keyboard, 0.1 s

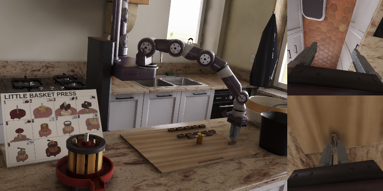R 542 570 1460, -1 100 0, -50 -1 87, 16. L -152 269 2212, 0 100 0, -51 0 86, 94. Base. Camera 623, 2 26 97, 100 -10 0

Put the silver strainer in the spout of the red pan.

R> e1 x16
